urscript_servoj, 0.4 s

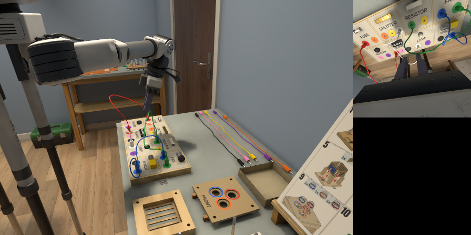R joints 79 101 -86 123 -64 99 51, 555 -105 976, -31 3 -95, -10 -99 0, 23. Torso joints 645. Base. Camera 455 -869 1285, 25 87 -43, 96 -28 -3
servoj([1.3740, 1.7704, -1.4999, 2.1455, -1.1204, 1.7273, 0.8911])
rq_move(201)
set_torso([0.645])
set_base([0.000, 0.000, 0.0000])

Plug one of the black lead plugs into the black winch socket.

servoj([1.2781, 1.7596, -1.4522, 2.1512, -1.2615, 1.6636, 0.7358])
